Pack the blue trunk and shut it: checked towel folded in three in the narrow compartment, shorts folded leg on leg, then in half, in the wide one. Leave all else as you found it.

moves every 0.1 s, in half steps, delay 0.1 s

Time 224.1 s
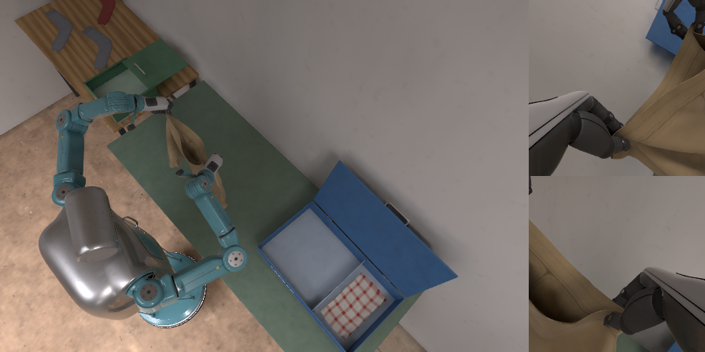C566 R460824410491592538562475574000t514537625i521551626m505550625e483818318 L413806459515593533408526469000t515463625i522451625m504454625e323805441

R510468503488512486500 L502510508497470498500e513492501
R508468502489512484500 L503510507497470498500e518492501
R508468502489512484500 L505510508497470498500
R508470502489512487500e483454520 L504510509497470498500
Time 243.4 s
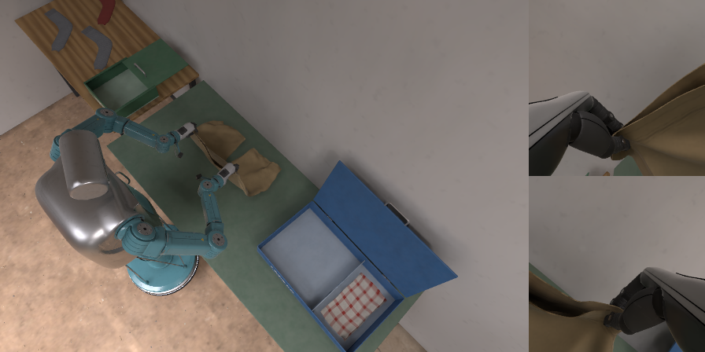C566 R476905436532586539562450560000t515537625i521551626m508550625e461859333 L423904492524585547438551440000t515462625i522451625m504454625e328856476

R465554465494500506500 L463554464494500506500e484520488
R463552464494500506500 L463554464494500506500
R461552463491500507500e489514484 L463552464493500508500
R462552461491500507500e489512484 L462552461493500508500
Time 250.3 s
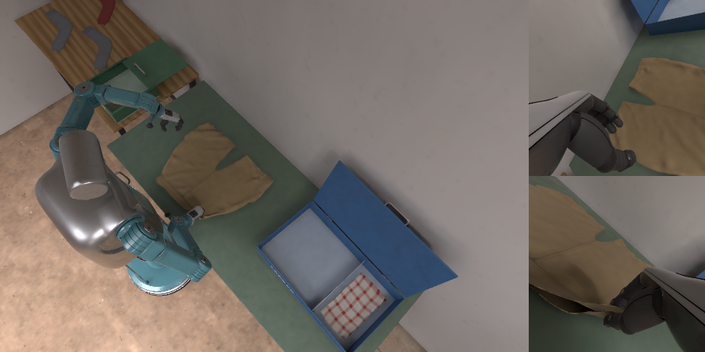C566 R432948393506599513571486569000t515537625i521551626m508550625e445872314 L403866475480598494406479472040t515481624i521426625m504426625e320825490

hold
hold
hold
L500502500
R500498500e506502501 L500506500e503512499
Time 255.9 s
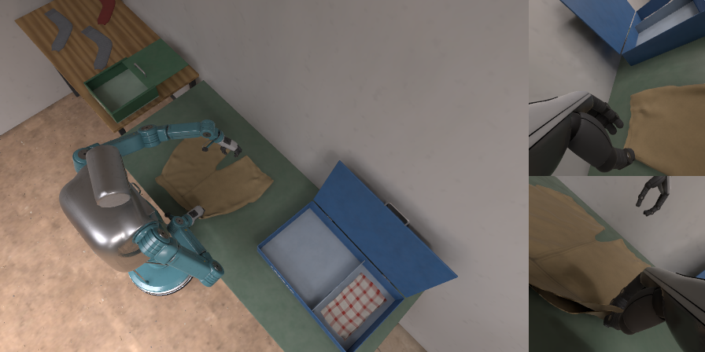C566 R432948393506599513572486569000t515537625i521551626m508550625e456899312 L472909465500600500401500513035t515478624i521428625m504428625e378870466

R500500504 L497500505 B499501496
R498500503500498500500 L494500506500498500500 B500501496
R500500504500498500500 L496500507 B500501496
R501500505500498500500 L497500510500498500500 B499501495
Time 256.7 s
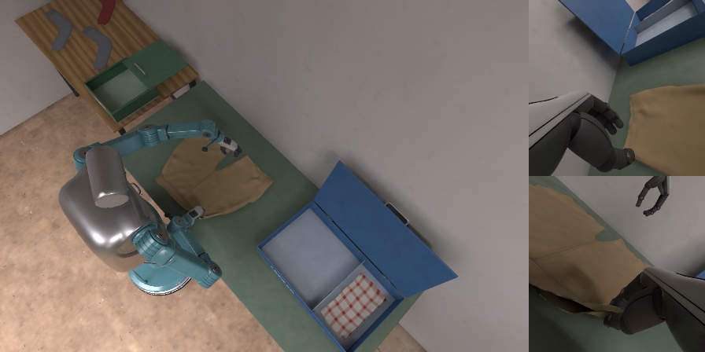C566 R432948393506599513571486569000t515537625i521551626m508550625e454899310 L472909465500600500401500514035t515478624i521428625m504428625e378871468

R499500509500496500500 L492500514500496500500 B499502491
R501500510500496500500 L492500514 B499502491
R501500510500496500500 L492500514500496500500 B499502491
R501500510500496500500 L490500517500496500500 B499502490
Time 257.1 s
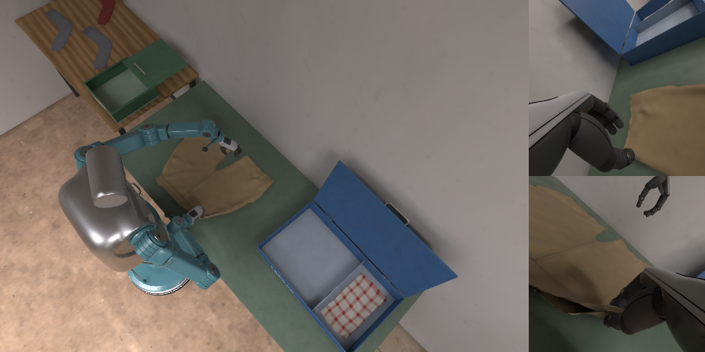C566 R432948394506599514571486569000t515537625i521551626m508550625e452899309 L472909465500600500401500514035t515478624i521428625m504428625e378871469

R501500510500496500500 L487500518500496500500 B498502489
R501500510500496500500 L488500516500494500500 B498502488
R500498512500494500500 L489500519500494500500 B498502488
R501500514500494500500 L488500521500494500500 B499503488
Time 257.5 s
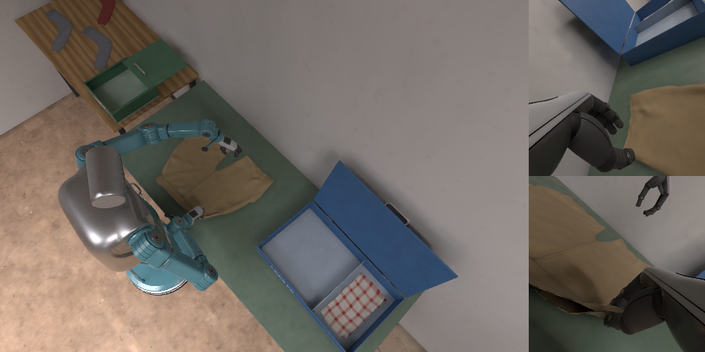C566 R432948393507599514571486569000t515537625i521551626m508550625e449899307 L472909465500600500401500514035t515478624i521428625m504428625e378872471

R501500514500494500500 L487502522500494500500 B499503487
R501500514500494500500 L487500522500494500500 B498503486
R502500513500494500500 L488498521500494500500 B498503485
R501500514500494500500 L484500523500494500500e484498519 B498503485
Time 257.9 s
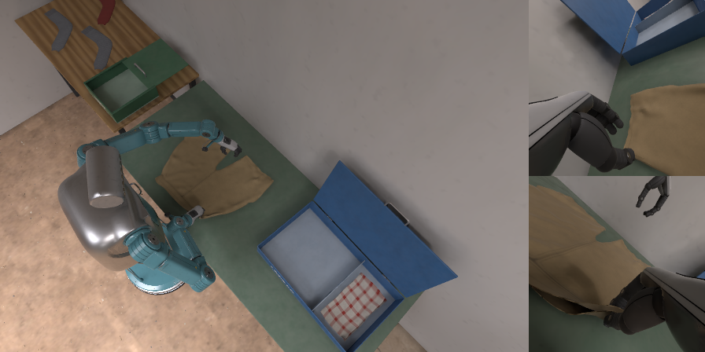C566 R432948394507599513571486569000t515537625i521551626m508550625e446899305 L472909465500600500401500513035t515478624i521428625m504428625e378873473

R501500517500494500500 L485502526500494500500 B498503485
R501500517500494500500 L485500526500494500500 B498504484
R501500514500494500500 L484498523500494500500 B498504483
R501500517500492500500 L482500526500492500500 B498504483
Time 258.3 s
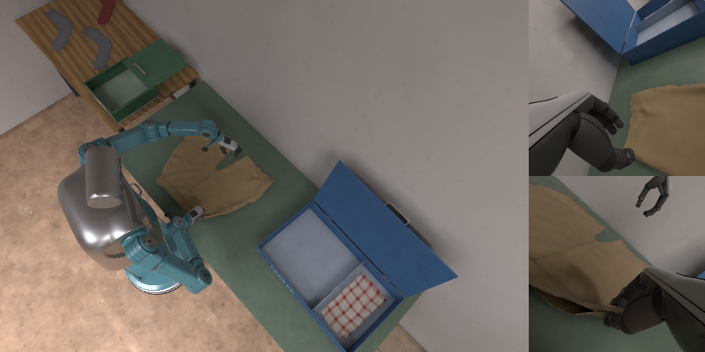C566 R432948394507599513571486569000t515537625i521551626m508550625e442899303 L472909465500600500401500514035t515478624i521428625m504428625e378873476

R501500517500492500500 L484502527499492502500 B498504483
R501500517500492500500 L483500529499492502500 B498504482
R500500519501492503500 L483500529500494500500 B497503482
R502498520500492500500 L480500530500492500500 B497503481
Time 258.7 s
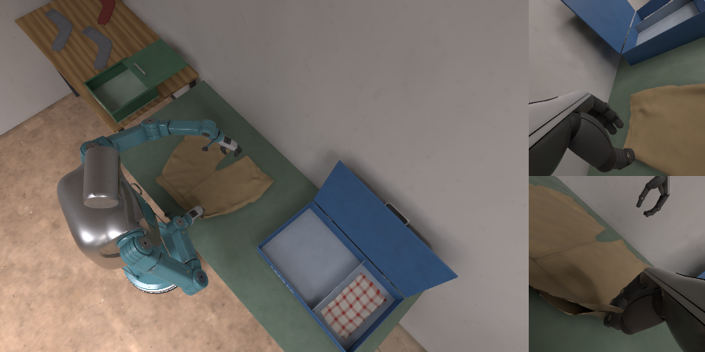C566 R432949394507599513571486569000t515537625i521551626m508550625e438899301 L472909465500600500401500513035t515478624i521428625m504428625e378874479

R502498520500492500500e511496516 L480500530500492500500 B498504481
R500500519500492500500e511494516 L482500531500492500500 B498505481
R502500520500492500500 L481502533500492500500 B497505480
R499500521500492500500 L479500532500492500500 B497504479
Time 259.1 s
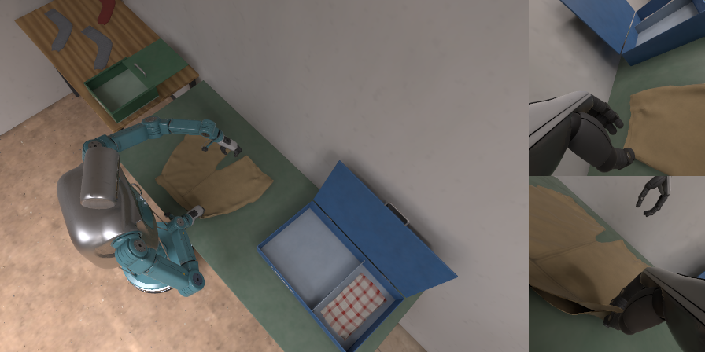C566 R432948394506599513571486569000t515537625i521551626m508550625e434898300 L472909465500600500401500513035t515478624i521428625m504428625e379875482

R502500520500492500500 L479498532500490500500 B497504479
R504500521500492500500 L481500533500490500500 B498505479
R501500522500490500500 L480502534500492500500 B498505479
R500500523500490500500 L477500535500492500500 B497505478
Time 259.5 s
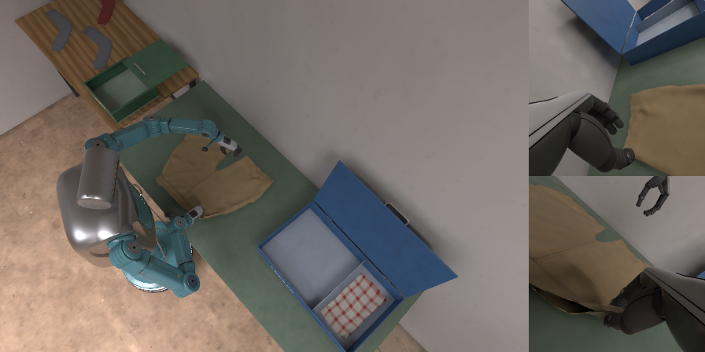C566 R432948394507599513571486569000t515537625i521551626m508550625e429898299 L472909465500600500401500513035t515478624i521428625m504428625e379875485

R501500522502490501500 L478500533500490500500 B497504478
R501500522502492501500 L477498535500490500500 B497504477
R503500523500492500500 L479500536502490501500 B497505477
R502500524500490500500 L479502536502490501500 B497505477
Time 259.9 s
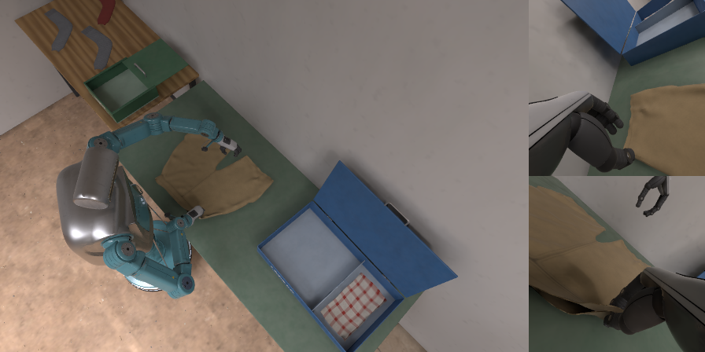C566 R432949394506599514571486569000t515537625i521551626m508550625e424898298 L472909465500600500401500513035t515478624i521428625m504428625e380876488

R502500524500490500500 L476500537500490500500e474494524 B497505477
R500500523500490500500 L476500537500490500500 B497505477
R502498524500490500500 L476500537500492500500 B497505476
R502500524500490500500 L475500539499490502500 B497505476
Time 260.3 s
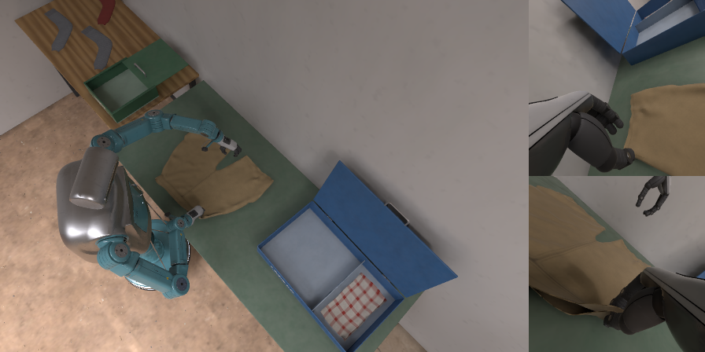C566 R431948394506599514571486569000t515537625i521551626m508550625e418897297 L472909465500600501401500513035t515478624i521428625m504428625e381875492

R503500523500490500500 L476500537500490500500 B497506476
R502500524500490500500 L477500538500490500500 B497506476
R501500526500490500500e516492521 L476500540500490500500 B497505475
R500500523500490500500 L475500539500490500500 B497505475
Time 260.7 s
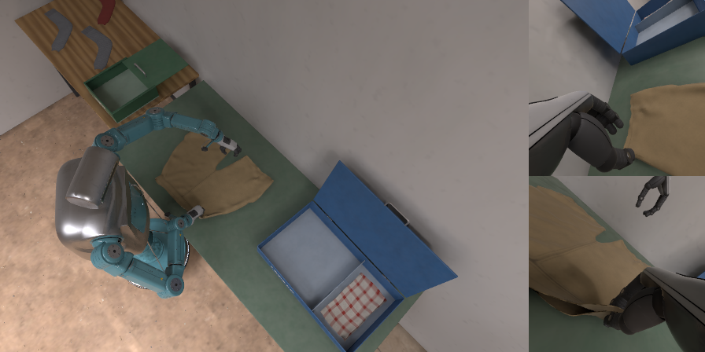C566 R432948394507599513571486569000t515537625i521551626m508550625e413896297 L472909466500600500401500513035t515478624i521428625m504428625e382875495

R502498524500490500500 L475500539500490500500 B497505475
R502500524500490500500 L475500539500490500500 B497505475
R501500526500488500500 L475502539500490500500 B497505475
R502500524500488500500 L476500540500488500500 B497506475
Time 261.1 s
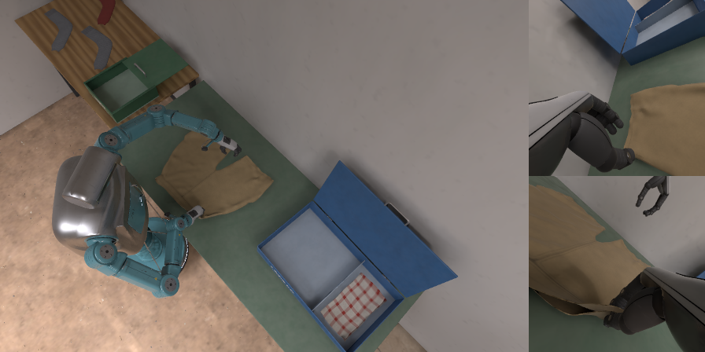C566 R432948394507599514571486569000t515537625i521551626m508550625e408895297 L472909465500600500401500514035t515478624i521428625m504428625e383875498

R501500526500490500500 L476500540499488502500 B496506475
R501500526500490500500 L474500540500490500500 B496505475
R502500524500490500500 L472500539500490500500 B497505475
R502500524500490500500 L475500539500490500500 B497505475
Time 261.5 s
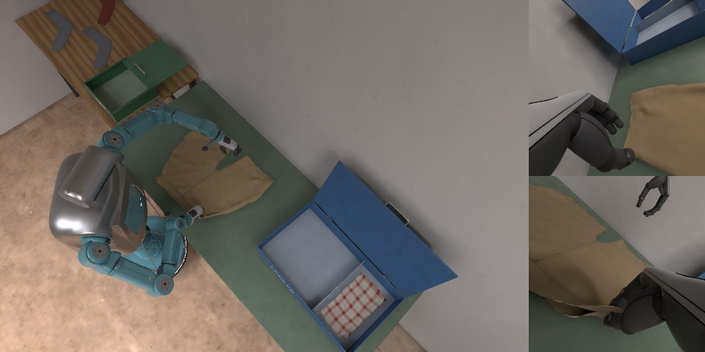C566 R431948394507599513571486569000t515537625i521551626m508550625e402895298 L471909466500600500401500513035t515478624i521428625m504428625e384873502

R504500525500490500500 L476500540500490500500 B497506475
R501498526500490500500 L475500539500490500500 B497506475
R501500526500490500500 L475500539500490500500 B497505475
R502500524502488501500 L476500540500490500500 B497505476
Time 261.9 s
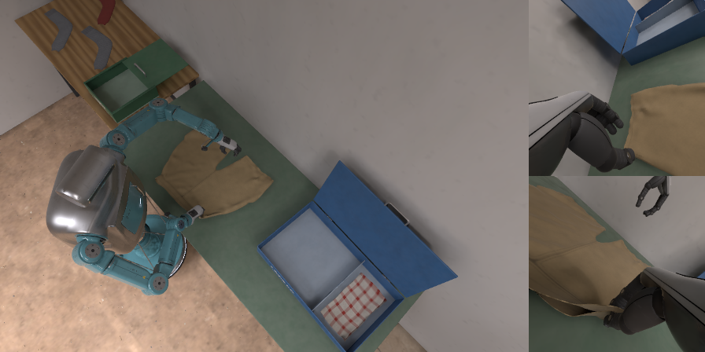C566 R431948394507599513571486569000t515537625i521551626m508550625e397894300 L471909466500600500401500513035t515478624i521428625m504428625e385871505

R502500524502488501500 L475500539499490502500 B497505476
R501500526500490500500 L475500539499488502500 B497505475
R502500524500490500500e518488520 L475500539500488500500 B497505475
R503500523500490500500 L476500537500490500500 B497506476
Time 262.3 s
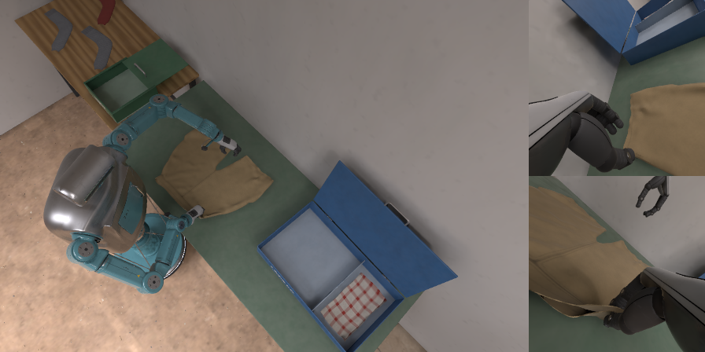C566 R431949394506599514571486569000t515537625i521551626m508550625e392892301 L471909466500600500401500513035t515478624i521428625m504428625e386867509

R502500524500490500500 L476500537500490500500 B497506476
R501500526500490500500 L476500540502490501500 B497505476
R502500524500490500500 L477500538500490500500 B497505476
R501500522500490500500 L477500535500490500500 B497505476
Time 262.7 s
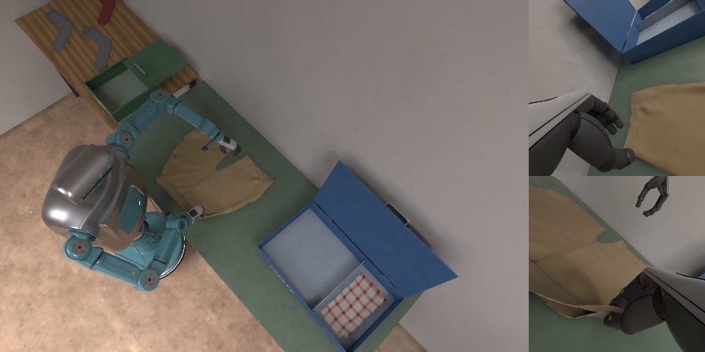C566 R432948395507599514571486569000t515537625i521551626m508550625e388890303 L471909466500600500401500513035t515478624i521428625m504428625e388861512

R502500524500490500500 L476500537500490500500 B497505476
R502498524500490500500 L476500537500492500500 B497505477
R501498522500490500500 L477500535500492500500 B497505477
R501500522499492502500 L477500535500490500500 B497505478
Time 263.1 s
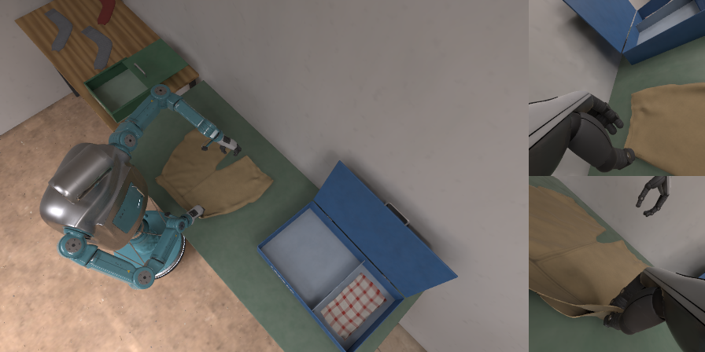C566 R432948395507599514570486569000t515537625i521551626m508550625e384888305 L471909466500600500401500513035t515478624i521428625m504428625e390854514

R502500524500492500500 L478500533500490500500 B497505478
R503500523500490500500 L480500534500490500500 B497504478
R501500522500490500500 L480500534500492500500 B497504478
R499500521500492500500 L478500533500492500500 B497505479
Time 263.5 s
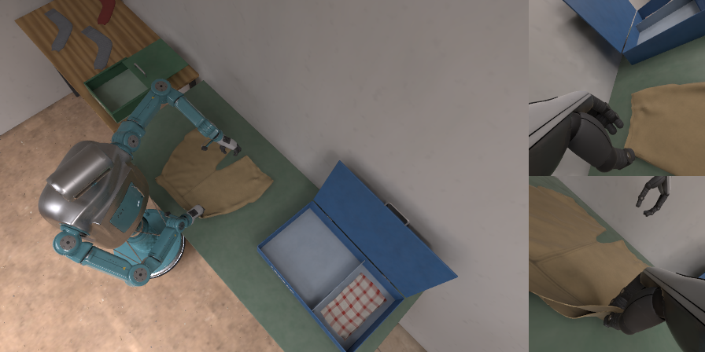C566 R432948395506599514570486570000t515537625i521551626m508550625e380887308 L471909466500600500401500513035t515478624i521428625m504428625e392845515

R501500522500492500500 L478500533500492500500 B497505479
R503500523500492500500 L478500533499490502500 B498504479
R502500520500492500500 L482500531502490501500 B498504480
R501500517500492500500 L481500528502492501500 B497504480
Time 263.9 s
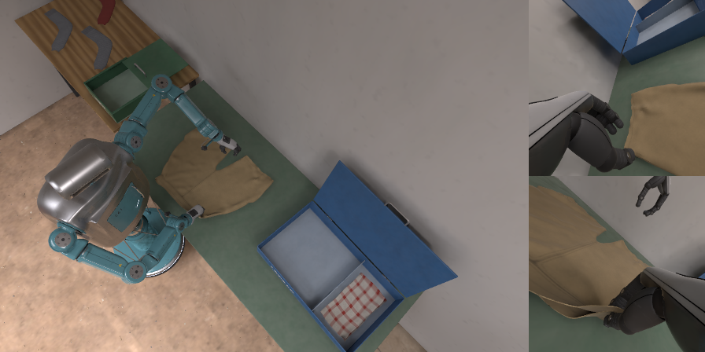C566 R431948395506599513571486569000t515537625i521551626m508550625e376886310 L471909466500600500401500513035t515478624i521428625m504428625e394837514

R500500519500492500500 L482500531500492500500 B497504480
R499498521500492500500e516484516 L479500532498492499500 B498504481
R501500517500492500500e514484515 L481500528500492500500 B498504482
R503500518500492500500 L484500527500494500500 B498504482
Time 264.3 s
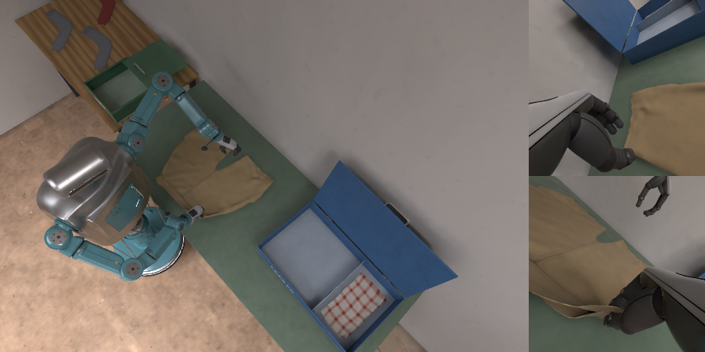C566 R431948394507599513571486569000t515537625i521551626m508550625e374883313 L471909466500600500401500513035t515478624i521428625m504428625e397830513

R500500519500492500500 L483498529500494500500 B498504482
R500500519500492500500 L482500526500492500500 B497504483
R502500515500494500500 L483500525500492500500 B497504483
R500500516500494500500 L485500526500494500500 B498504484
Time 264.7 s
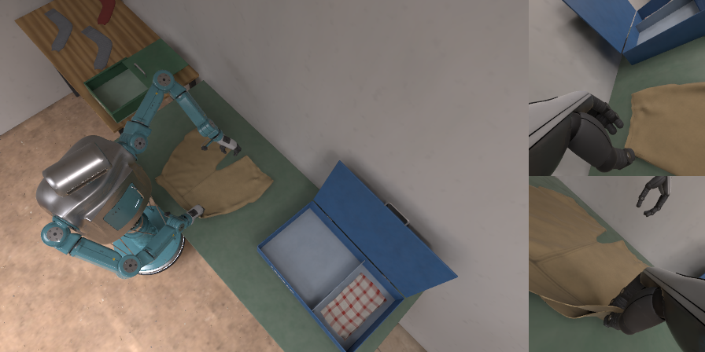C566 R431949395506599513571486570000t515537625i521551626m508550625e371881316 L471909466500600500401500513035t515478624i521428625m504428625e399825511

R500500516500494500500 L485500526500494500500 B498503484
R502500515500494500500 L486500524499494502500 B498503485
R501500514500494500500 L485500521502494501500 B498503486
R501500514500494500500 L487500522502494501500 B499503486
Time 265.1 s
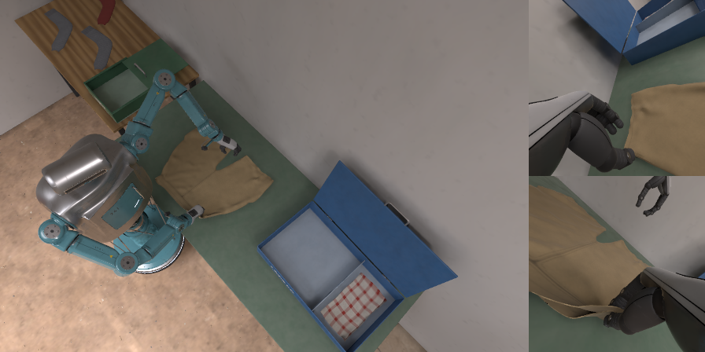C566 R431948395507599514571486569000t515537625i521551626m508550625e369880318 L471909466500600500401500513035t515478624i521428625m504428625e400822510

R501500514500494500500 L487500522500494500500 B499503486
R502500513500494500500 L488500521500494500500 B498503487
R500500512500494500500 L487500518500494500500 B498503488
R500498512500494500500 L487500518500496500500 B498502488
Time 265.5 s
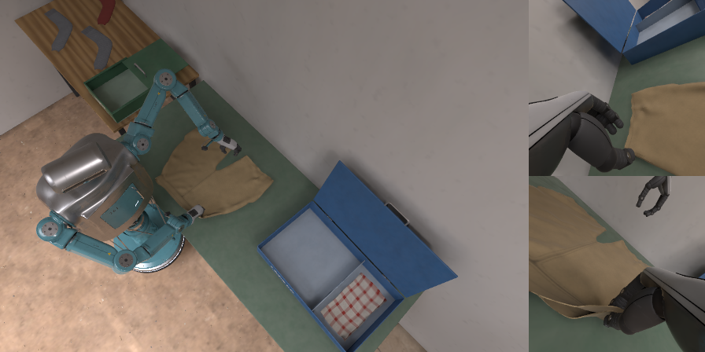C566 R431948395507599514571486569000t515537625i521551626m508550625e367879320 L471909467500600500401500513035t515478624i521428625m504428625e401820509

R503500511 L490500517500496500500 B499502489
R501500510500496500500 L490500517500496500500 B499502489
R500500512500496500500 L491500515500496500500 B499502490
R501500510500496500500 L491500515500496500500 B499502491
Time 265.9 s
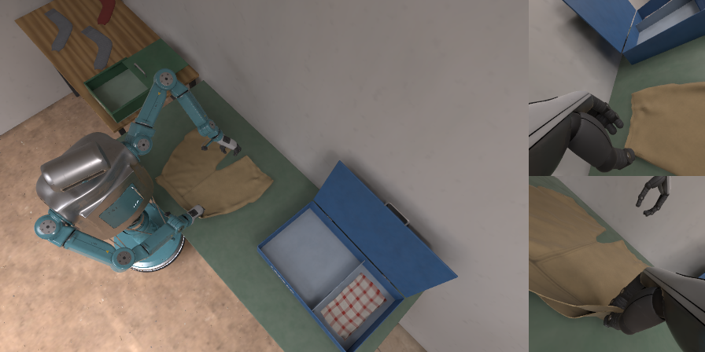C566 R431948395507599513571486569000t515537625i521551626m508550625e366879322 L471909466500600500401500513035t515478624i521428625m504428625e402818508

R499500509500496500500 L489500514500496500500 B499502491
R500500507 L493500512500496500500 B499502492
R500500507500498500500 L494500510 B499502493
R500500507500496500500 L494500510500496500500 B499502493
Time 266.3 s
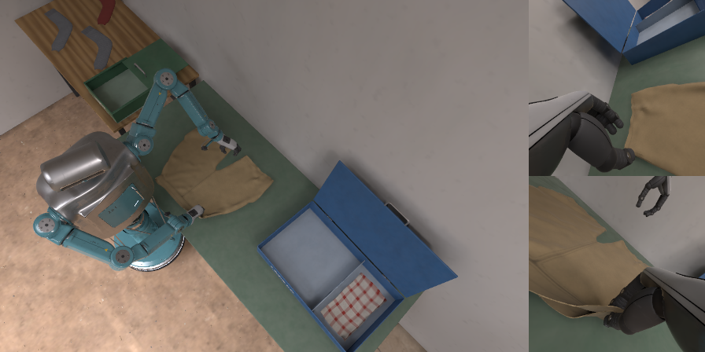C566 R432948395507599513571486569000t515537625i521551626m508550625e364879324 L471909466500600500401500513035t515478624i521428625m504428625e403817507

R500500507 L494500510 B499501493
R501500505500498500500 L494500510500498500500 B499501494
R500500504 L495500509 B499501495
R500500504499498502500 L496500507500498500500 B499501496
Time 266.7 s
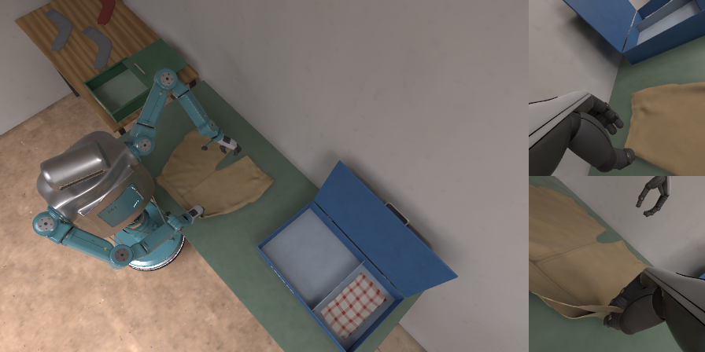C566 R431948395507599513571486569000t515537625i521551626m508550625e363879325 L471909466500600500401500513035t515478624i521428625m504428625e403816507

R500500504 L497500505 B500501497
R501500503500498500500 L496500502 B500501497
L499500502
L498500503500498500500 B499500498
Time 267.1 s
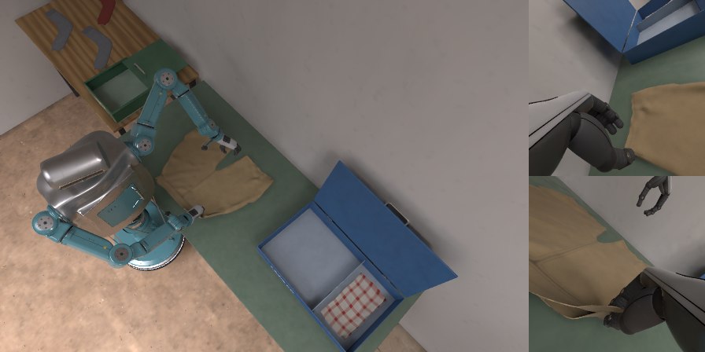C566 R432948395506599513571486570000t515537625i521551626m508550625e363879325 L471909466500600500401500513035t515478624i521428625m504428625e403816507

hold
R501500503
R502500501
hold
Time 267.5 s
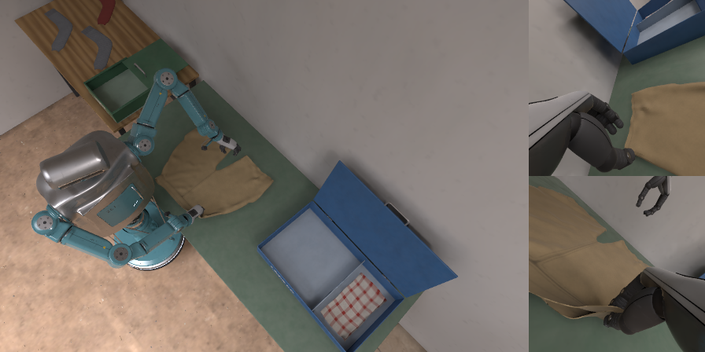C566 R431948395506599513571486569000t515537625i521551626m508550625e363879326 L471909467500600500401500512035t515478624i521428625m504428625e403816507

hold
hold
R500500500 L517506494500506500500
L537514485500512500500
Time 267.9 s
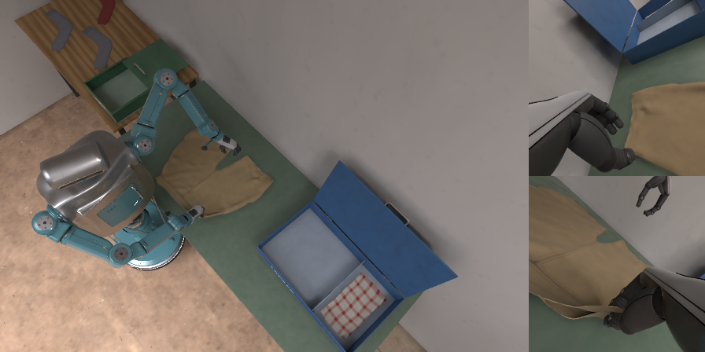C566 R431948395506599513571486569000t515537625i521551626m508550625e363879326 L472909466500600500401500514035t515478624i521428625m504428625e404817507

L557522475500516500500
L568528471500520500500
L571532470499522502500
L571534470500522500500
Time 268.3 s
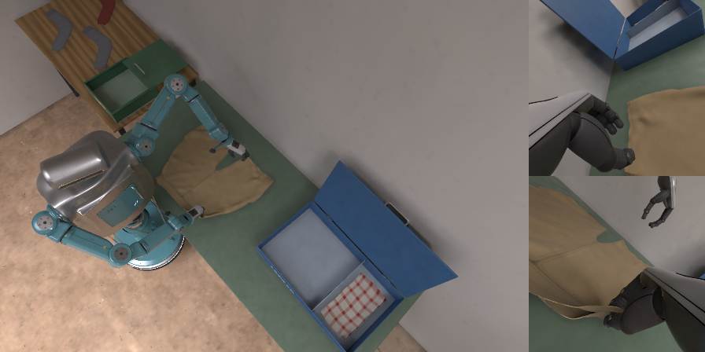C566 R431948395506599513571486569000t515537625i521551626m508550625e363879326 L485915460499600500404499528035t515478624i521428625m504428625e417823502

L570536469500520500500
L570538469500520500500
L571540470501520498500
L568542471501520498500
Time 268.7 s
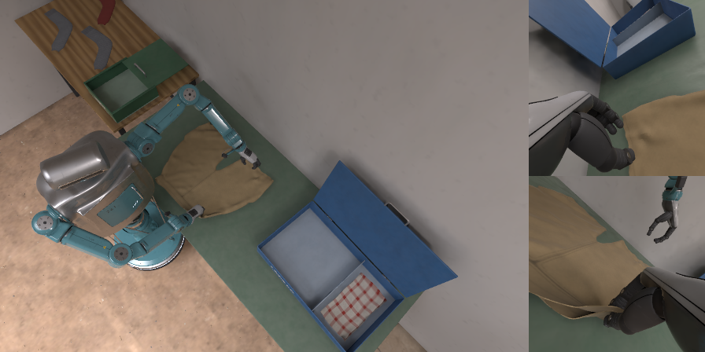C566 R431948395506599513571486569000t515537625i521551626m508550625e363879326 L500923453499600500409499542035t515478624i521428625m504428625e428838498

L566544472500518500500
L566546472500518500500
L564550471503518499500
L561552471503516499500
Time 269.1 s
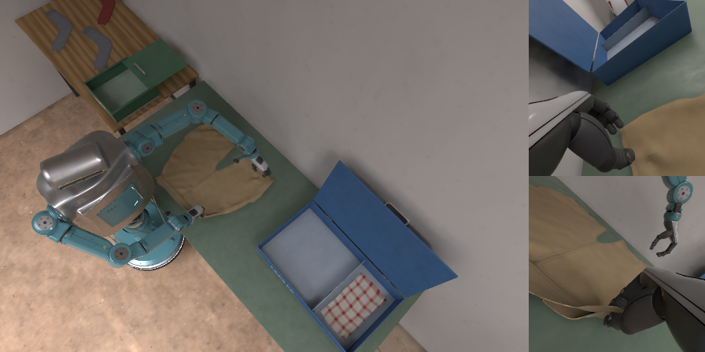C566 R431948395506599513571486569000t515537625i521551626m508550625e363879326 L514933447498600500415498553035t515478624i521428625m504428625e433864490

L556550473501514498500
L549548476501512498500
L539538481503510499500
L526528488
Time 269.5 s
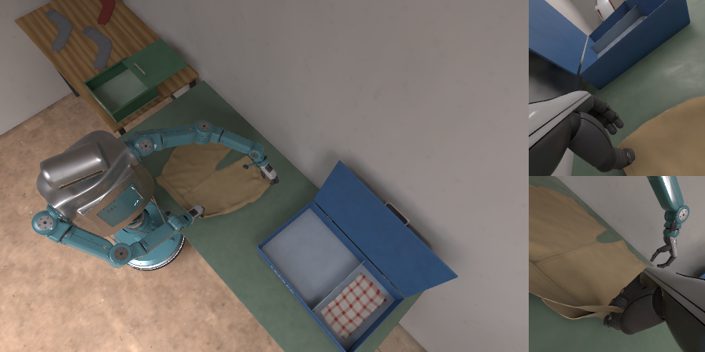C566 R431948395506599513571486569000t515537625i521551626m508550625e363879326 L524943441497600501421497561035t515478624i521428625m504428625e440877471

L515514495
L504504500501502498500
hold
hold
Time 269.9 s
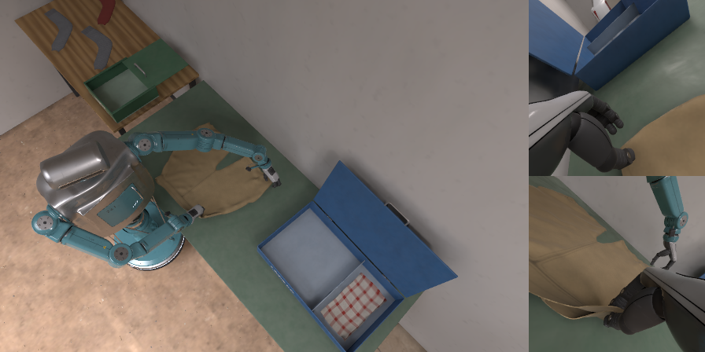C566 R431948395506599513571486569000t515537625i521551626m508550625e363879326 L526945441498600501422497562035t515478624i521428625m504428625e442878467

L497522486501494498500
L494542475500492500500
L493534480
L499510495500498500500
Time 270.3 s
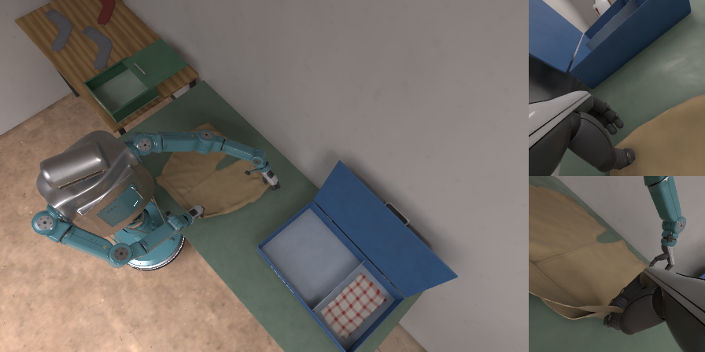C566 R431948395506599513571486569000t515537625i521551626m508550625e363879326 L525951437498600501420497559035t515478624i521428625m504428625e441881465

L499500502
hold
hold
L501506498
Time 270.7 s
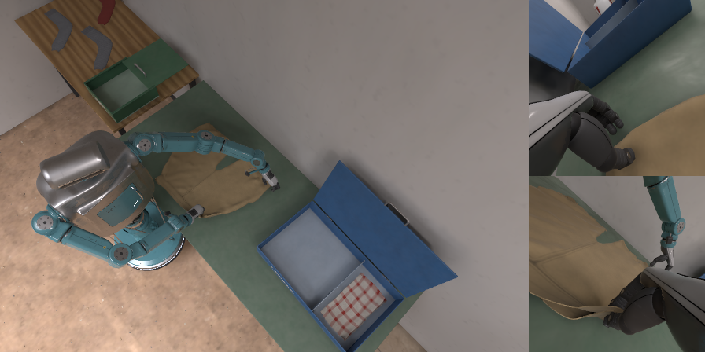C566 R431948395506599513571486569000t515537625i521551626m508550625e363879326 L525951437498600501419497559035t515478624i521428625m504428625e441881465

L498512499
L498510499
hold
hold
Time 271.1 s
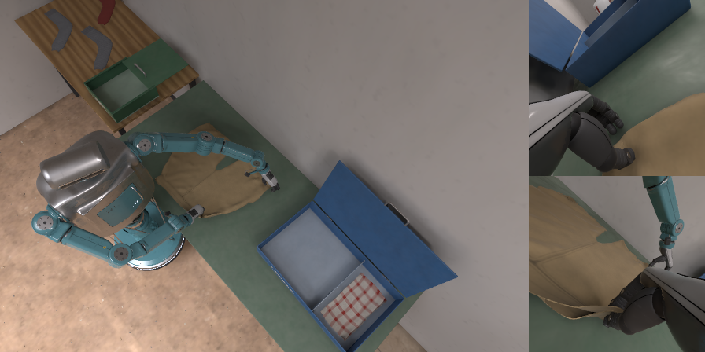C566 R431948395506599513571486569000t515537625i521551626m508550625e363879326 L525952437498600501419497559035t515478624i521428625m504428625e441881464

hold
L501502498t500500501
L501504498
L500504500
hold
